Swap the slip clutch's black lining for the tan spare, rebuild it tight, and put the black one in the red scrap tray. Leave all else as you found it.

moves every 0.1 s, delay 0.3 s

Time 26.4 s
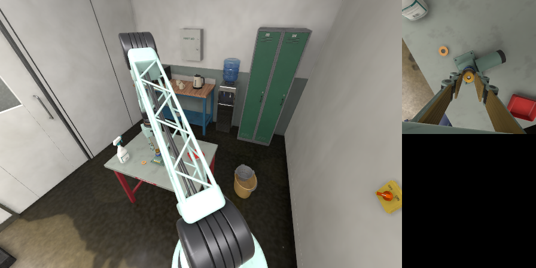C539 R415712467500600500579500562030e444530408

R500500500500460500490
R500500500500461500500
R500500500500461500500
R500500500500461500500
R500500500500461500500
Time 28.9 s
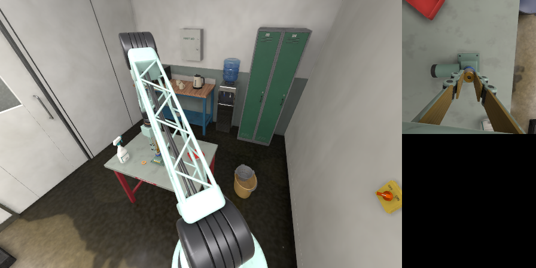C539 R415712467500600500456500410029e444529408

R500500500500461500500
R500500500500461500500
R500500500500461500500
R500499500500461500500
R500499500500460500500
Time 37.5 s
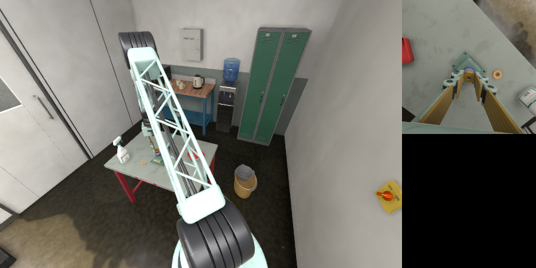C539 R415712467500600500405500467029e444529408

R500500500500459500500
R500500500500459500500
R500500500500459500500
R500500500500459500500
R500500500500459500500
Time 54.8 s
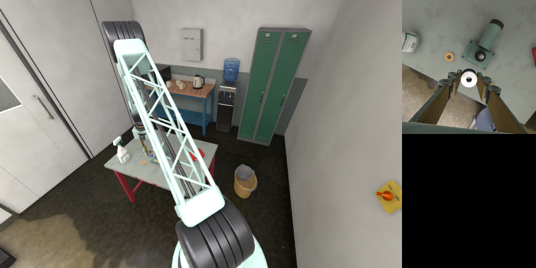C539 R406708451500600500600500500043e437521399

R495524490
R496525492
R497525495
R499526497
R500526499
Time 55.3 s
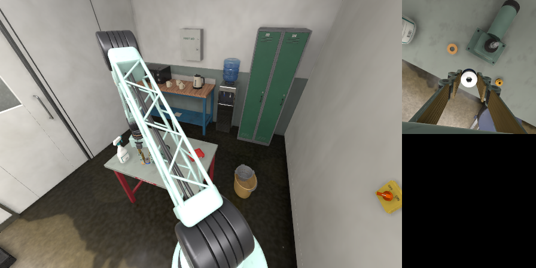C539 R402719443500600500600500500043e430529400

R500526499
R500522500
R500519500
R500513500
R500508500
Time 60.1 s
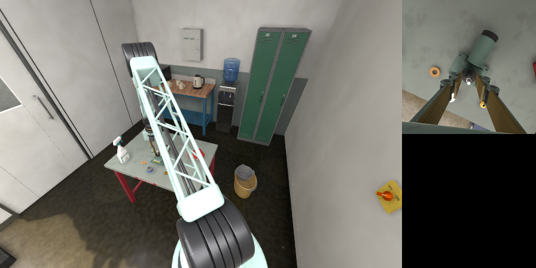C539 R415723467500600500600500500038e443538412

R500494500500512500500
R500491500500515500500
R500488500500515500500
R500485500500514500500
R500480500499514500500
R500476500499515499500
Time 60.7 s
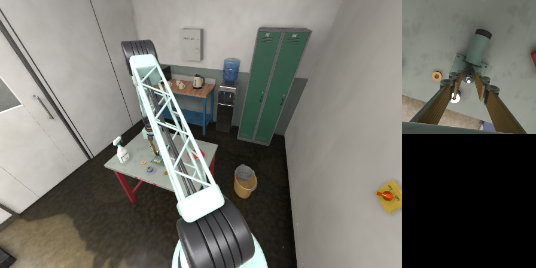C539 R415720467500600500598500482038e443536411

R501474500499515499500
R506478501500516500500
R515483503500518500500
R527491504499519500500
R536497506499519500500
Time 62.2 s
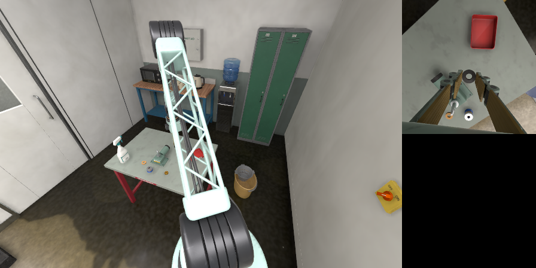C539 R456707474499600500536500407038e471521414

R540512507500519499500
R540514507500519499500
R538519506500519499500
R534523505501519499500
R526526505501519499500
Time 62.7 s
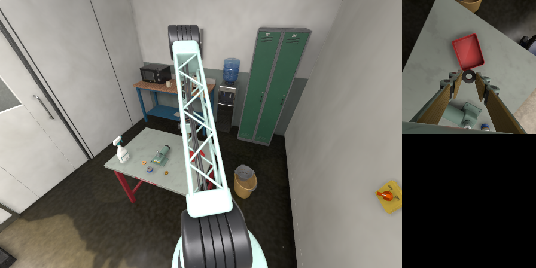C539 R479712477499600499500499400038e486525419

R517526504501519498500
R509522502501519498500
R504514500501518499500
R501506500501511500500
R499502500
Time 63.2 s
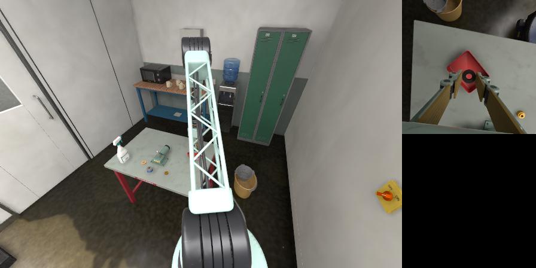C539 R493725479500600499464499407038e497535425

hold
hold
R500511500
R499522500
R499528500
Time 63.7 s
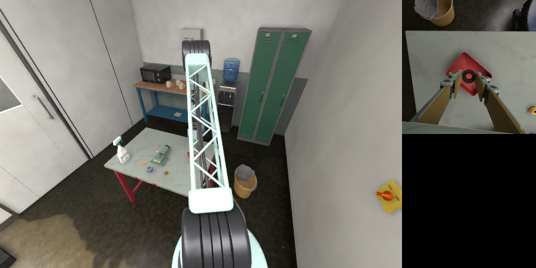C539 R494728479500600500452500412038e497538427

R500523500
R500517500
R500511500
R500504500
hold
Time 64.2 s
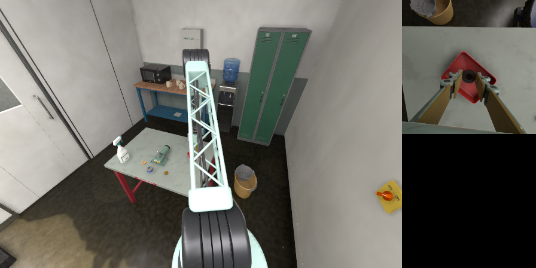C539 R493739479500600499452499412038e497546431

R500502499500501500500
hold
R500502500500500500500
R500502500
hold
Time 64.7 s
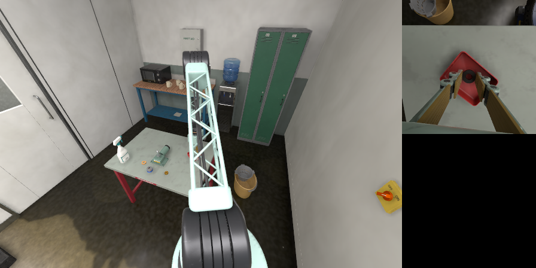C539 R493741480500600500452500413038e497548431

hold
hold
R500502499500500500510
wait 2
R500501500
R500498500
R500492500
R500483501
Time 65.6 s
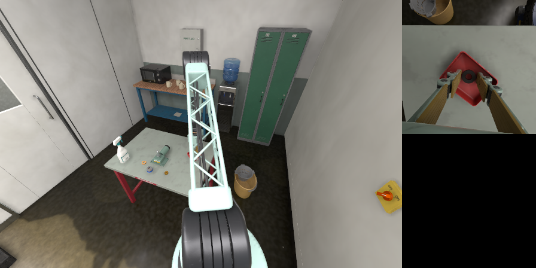C539 R493741479500600500452500412048e497548431

R500473501
R497466500500498500500
R491461498499494500500
R482462496499489500500
R473466496499485500500
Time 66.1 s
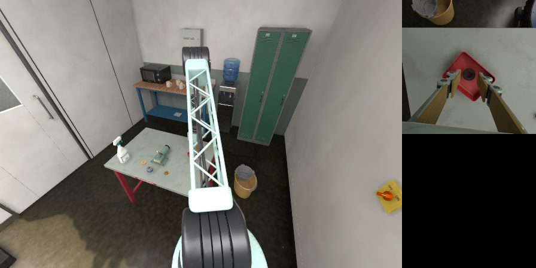C539 R493734480500600500452500412048e497542429

R465473494499482500500
R460479493499481500500
R457484492499481500500
R456488492499481500500
R456491493499482500500
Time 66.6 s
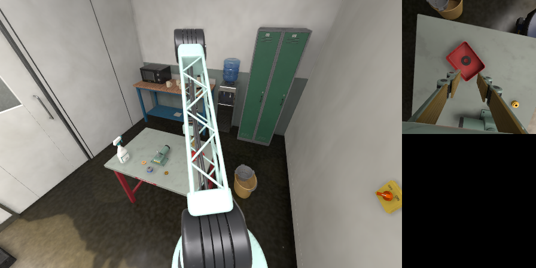C539 R482715478500600501472501404048e490527421

R456492493499482501500
R455494492499481501500
R455495492500481501500
R455497492500482501500
R455498492500482501500
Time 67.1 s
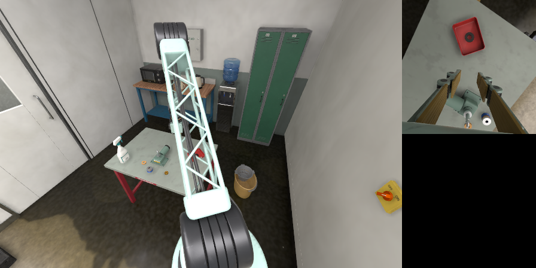C539 R458708474501600500508500400048e473523415

R455499492500481501500
R455499491500481501500
R455499492499482501500
R454500492499482501500
R455501492500481502500
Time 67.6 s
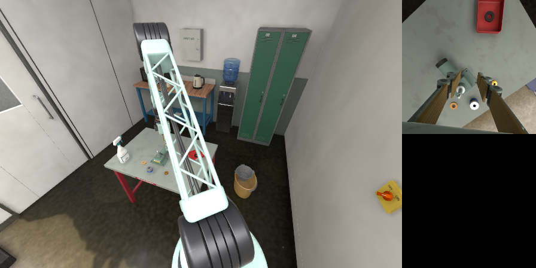C539 R434706470501600500543500409048e456523410

R455500492500481502500
R456502492500482501500
R455506492500482501500
R458513492500481501500
R463522494500481502500
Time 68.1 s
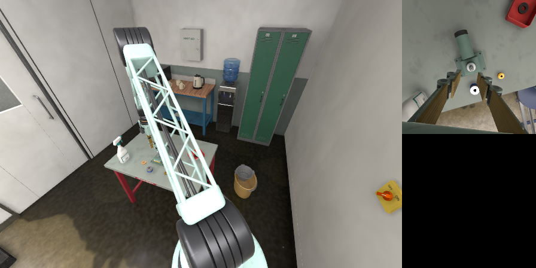C539 R409706465501600500572499430048e441526404

R470533495500482502500
R478539496501482502500
R486541497501481502500
R493539499501481502500
R497532500500482502500
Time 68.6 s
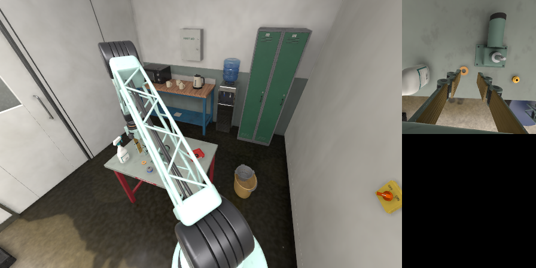C539 R388716462502600499591498460048e426538402

R499522500501482502500
R501513500501486501500
R501505500
hold
hold
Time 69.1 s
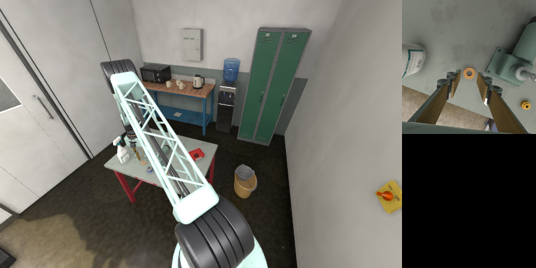C539 R383734461501600499600499494048e421552406

hold
R500508500500500500507
R501515500
R501516500
R501510500
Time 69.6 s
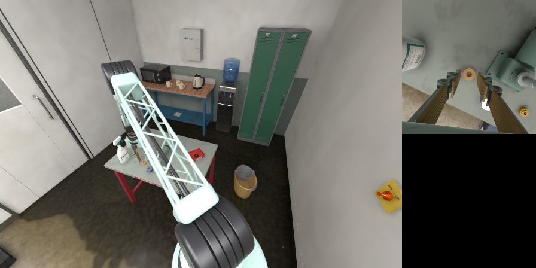C539 R383735461500600500600500500048e421553406

R500504500
hold
hold
hold
hold
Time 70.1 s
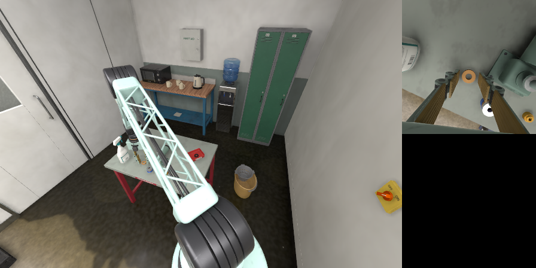C539 R383741461500600500600500500055e420558408

hold
R500500500500500500477
hold
hold
hold
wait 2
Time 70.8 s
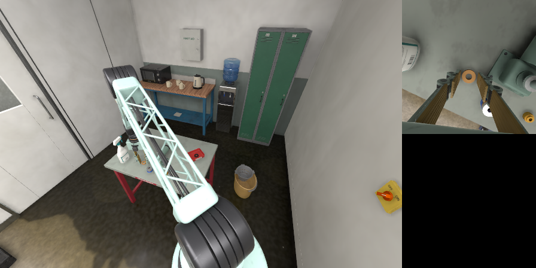C539 R383741461500600500600500500042e420558408

R500500500500500500492
hold
hold
R500490500
R500477500
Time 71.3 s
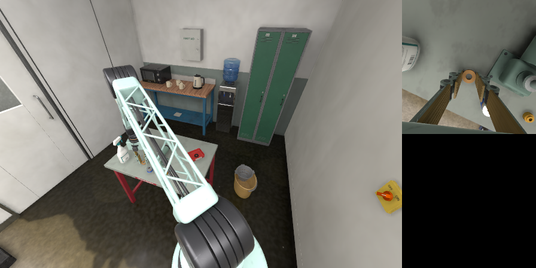C539 R383741461500600500600500500038e420558408

R501462500
R503454501
R509451502
R517452504
R527460505
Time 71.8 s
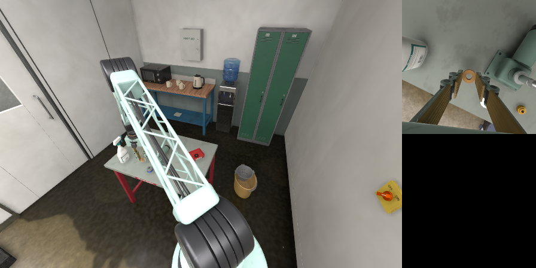C539 R384730461500600501600500500038e422550405

R536467507
R544478509
R546487510
R541497509
R533502506
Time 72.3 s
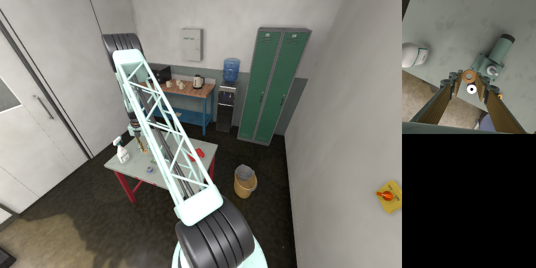C539 R397708464499600501600501500038e433530402

R520506504
R510507502
R504506501
hold
hold
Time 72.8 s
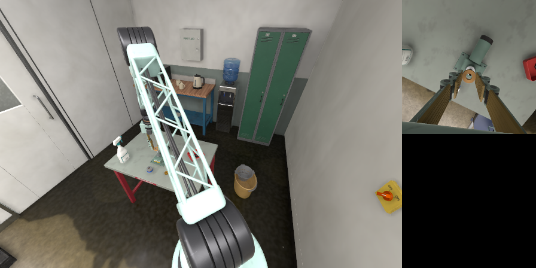C539 R414707467499600500600501500038e445526406

hold
R500504500
R500509500
R500513500
R500513500
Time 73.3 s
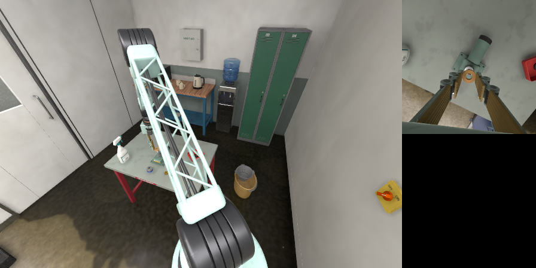C539 R415708467500600500600500500038e445527407

R500513500
R500514500
R500513500
R500513500
R500513500
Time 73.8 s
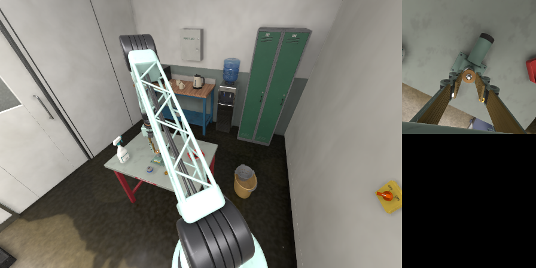C539 R415715467500600500600500500038e444531409

R500512500
R500509500
R500507500
hold
hold
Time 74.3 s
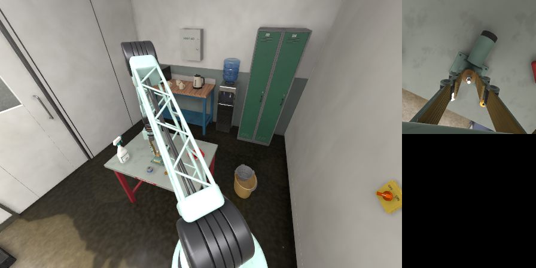C539 R415722467500600500600500500038e443537411

R500502500500500500524
hold
hold
hold
hold
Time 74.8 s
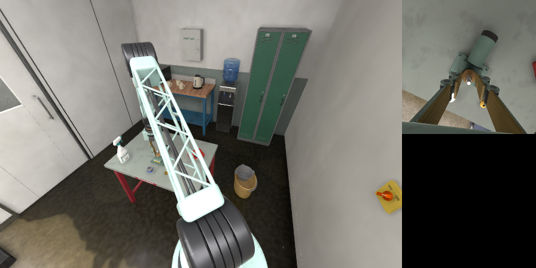C539 R415723467500600500600500500041e442538412

hold
R500498500
R500490500
R500479500
R500467500
R499462498
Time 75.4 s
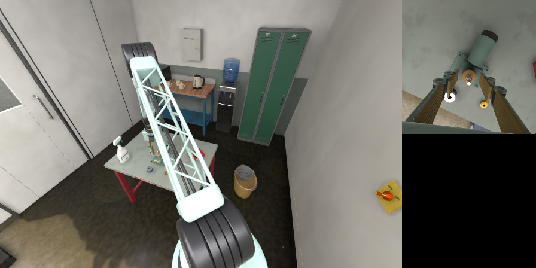C539 R415723467500600500600500500062e442538412

R494468490
R489480480
R482496467
R478507458
R477520458
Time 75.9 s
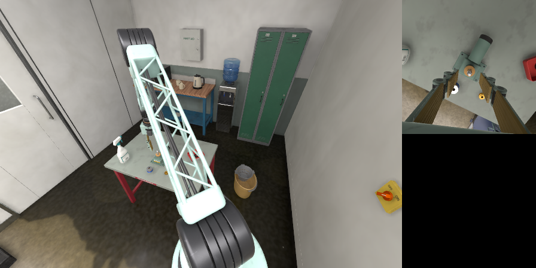C539 R414707465500600501600500500062e444525406

R480531463
R486540474
R492543484
R497535493
R499523497
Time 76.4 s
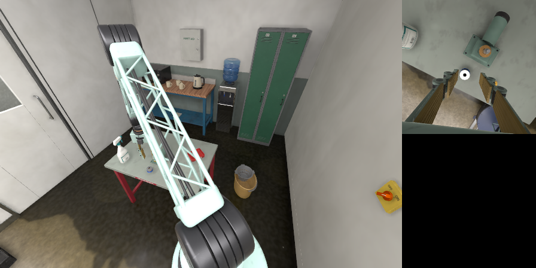C539 R403713446501600501600499500062e432525398

R500510499
hold
hold
hold
hold
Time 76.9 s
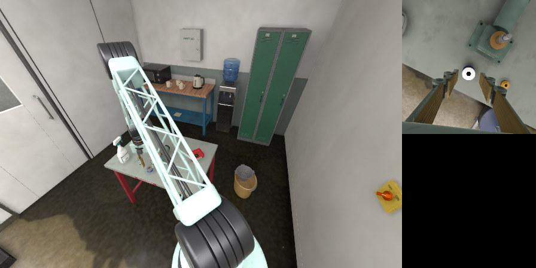C539 R401729441501600500600499500062e427536402

R500509500
R499519500
R499524500
R500522500
R500516500
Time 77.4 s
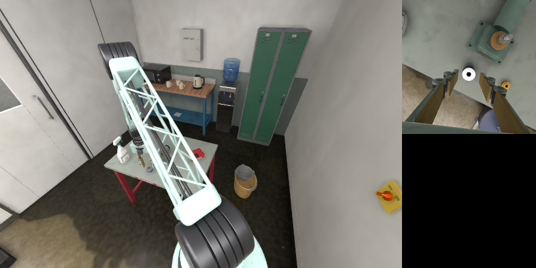C539 R401730441500600500600500500062e426538403

R500511500
R500504500
R500501500
hold
R500500500
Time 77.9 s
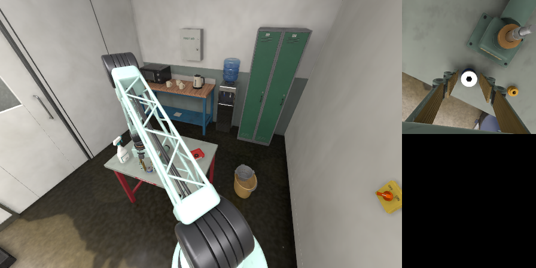C539 R401741441501600499600499500062e424546406

R500500500500500500474
R500500500
hold
hold
hold
hold
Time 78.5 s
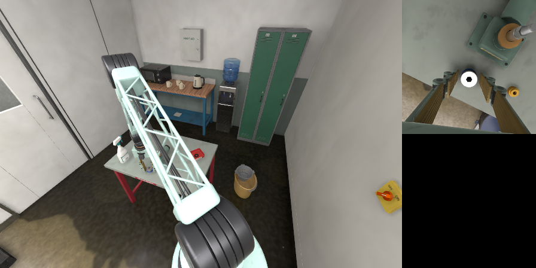C539 R401741441500600500600500500058e424546406

hold
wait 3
R500496500
R500491500
R500483500
R500479500
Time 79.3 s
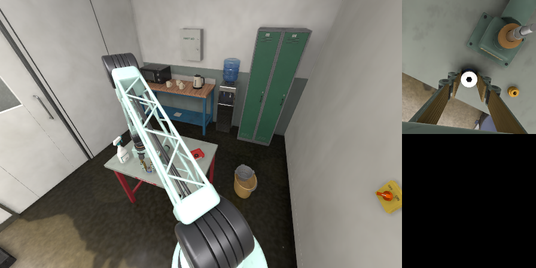C539 R401741441500600500600500500043e424546406

R500474500
R500472501
R501472502
R502473504
R503473505
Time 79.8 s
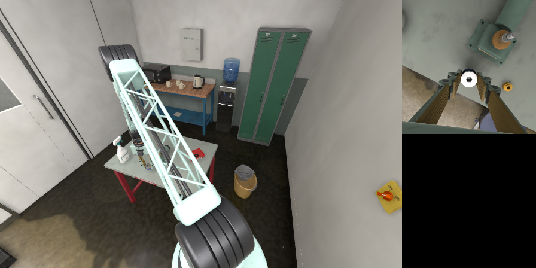C539 R401731441500600500600500500043e426539403

R504473507
R505475510
R506477514
R508480516
R510483518
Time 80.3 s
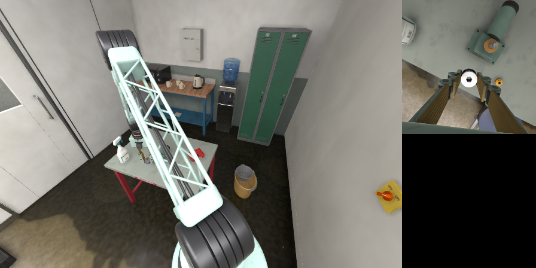C539 R403716444500600500600500500043e431527399

R511485520
R512489522
R512493523
R513496524
R513499523
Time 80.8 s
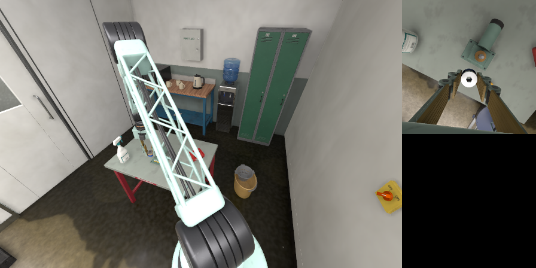C539 R408707454500600499600500500043e438522400

R511501521
R508504516
R505506510
hold
hold
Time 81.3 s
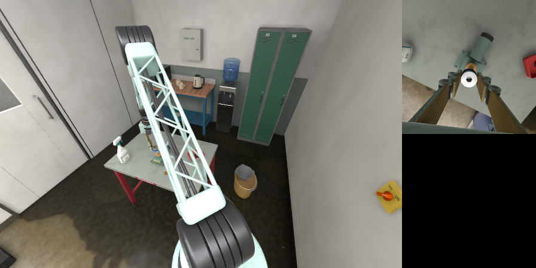C539 R414706465500600499600500500043e444525405

R500498500
hold
hold
hold
R500504499
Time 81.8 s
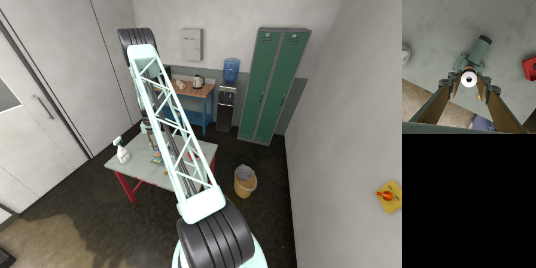C539 R415708467500600500600500500043e445526407

R500509499
R500513500
R500513500
R500513500
R500513500
